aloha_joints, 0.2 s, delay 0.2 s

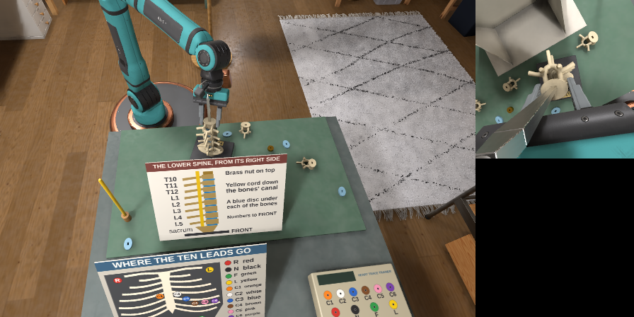R joints -84 -4 102 -21 69 -117, 202 592 217, 36 19 -91, 45 -90 -1, 45. Base. Camera 672 1024 989, -45 -29 -84, -60 80 4
[-1.463, -0.073, 1.788, -0.375, 1.206, -2.042, 0.41, 0.000, 0.000, 0.000]

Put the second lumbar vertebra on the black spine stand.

[-1.463, -0.073, 1.795, -0.373, 1.198, -2.040, 0.37, 0.000, 0.000, 0.000]
